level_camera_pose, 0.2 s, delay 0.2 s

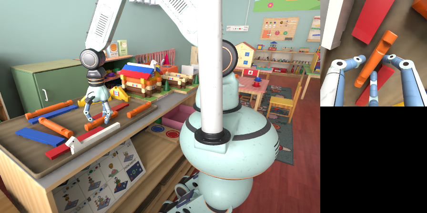R -246 352 683, 0 100 0, -83 0 55, 44, tips 0 -30 147, 26 15 147, -26 15 146. Base. Camera 1197, 0 40 92, 100 -1 0
R438588421500600500417500555044t500500500i500500500m500500500 B500500500

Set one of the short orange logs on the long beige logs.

R438588421500600500417500555018t500522499i492496499m508496500
